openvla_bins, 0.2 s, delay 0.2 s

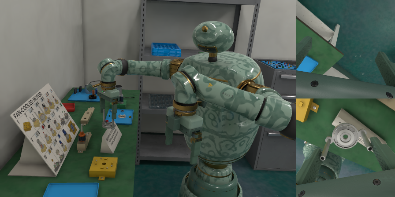R -184 67 1227, -5 94 34, -67 -28 69, 83. L 96 152 791, -5 94 33, 51 31 -80, 110. Base. Camera 672, 5 -94 -33

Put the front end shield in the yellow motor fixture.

129 137 96 128 125 127 181 128 128 128 128 128 128 255 128 128 128
